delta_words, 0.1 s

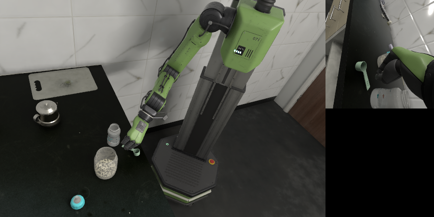R 3 808 579, -46 89 -3, -13 -10 -99, 0, tips 15 40 123, 16 54 125, 6 43 72, -10 40 65. Camera 854, 13 69 71, 98 -19 0

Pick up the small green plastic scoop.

R right 8 away 5 tipnear 9 cw 4 tipright 5t499497501i499503501m500500502r500500501
